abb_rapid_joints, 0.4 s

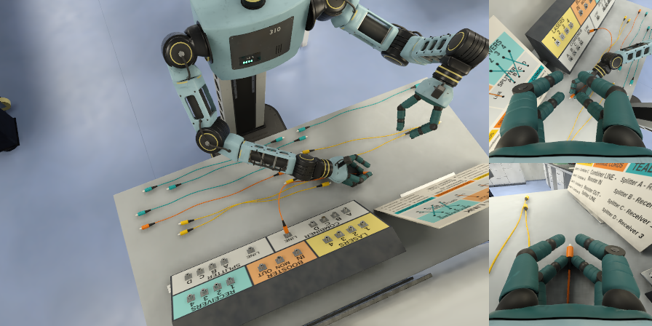R joints 38 2 -58 69 78 -26 42, 523 202 26, 31 89 -32, 94 -33 0, 14, tips 19 -15 131, 19 15 131, -19 9 129, -19 -12 130. L joints 52 44 -9 99 87 -101 66, 525 240 299, 36 -61 -71, -86 -50 -1, 20, tips 19 18 131, 19 -18 131, -19 -17 131, -19 17 131. Torso joints 641. Base. Camera 768 -290 1075, -37 12 -92, 37 93 -3
T_ROB_R: MoveAbsJ [38.1,2.4,-58.5,69.3,77.5,-26.4,42.1], vmax, fine, tool0;
T_ROB_R: g_MoveTo 13.5;
T_ROB_R: Set_thumb [18.6,-15.1,130.9];
T_ROB_R: Set_index [18.6,14.6,131.3];
T_ROB_R: Set_middle [-18.6,8.7,129.2];
T_ROB_R: Set_ring [-18.6,-11.7,129.8];
T_ROB_L: MoveAbsJ [52.4,44.3,-9.5,99.5,86.7,-101.1,65.9], vmax, fine, tool0;
T_ROB_L: g_MoveTo 19.9;
T_ROB_L: Set_thumb [18.6,18.1,131.3];
T_ROB_L: Set_index [18.6,-18.0,131.0];
T_ROB_L: Set_middle [-18.6,-17.3,131.1];
T_ROB_L: Set_ring [-18.6,17.4,131.0];
Set_torso [641.1];
Set_base [0.0,0.0,0.0];

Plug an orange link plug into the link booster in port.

T_ROB_R: MoveAbsJ [38.8,6.2,-58.1,79.7,63.7,-30.1,60.5], vmax, fine, tool0;
T_ROB_R: g_MoveTo 13.0;
T_ROB_R: Set_thumb [18.6,-14.7,131.1];
T_ROB_R: Set_index [18.6,14.7,131.3];
T_ROB_R: Set_middle [-18.6,3.9,127.4];
T_ROB_R: Set_ring [-22.6,-9.2,129.2];
T_ROB_L: MoveAbsJ [52.4,44.3,-9.4,99.7,86.7,-101.2,66.1], vmax, fine, tool0;
T_ROB_L: g_MoveTo 19.8;
T_ROB_L: Set_thumb [18.6,18.0,131.3];
T_ROB_L: Set_middle [-18.6,-16.9,130.4];
T_ROB_L: Set_ring [-18.6,17.6,131.1];
Set_base [-0.1,-0.2,0.0];
